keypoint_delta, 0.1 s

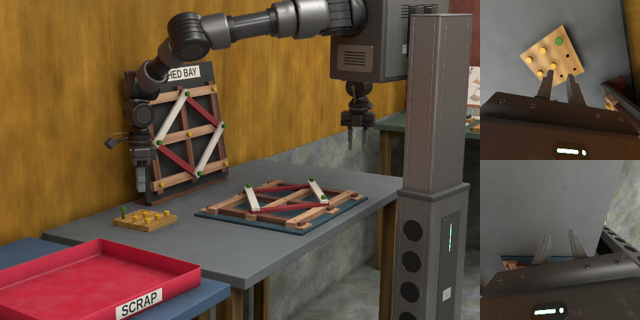R 401 500 2539, 0 100 0, 95 0 -32, 33. L -282 526 2091, 0 100 0, -24 0 97, 26. Base. Camera 1432, 0 21 98, 100 0 0

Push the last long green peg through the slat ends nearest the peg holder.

R500500501500500499500500499 L465512480498499504500499495 B500500500
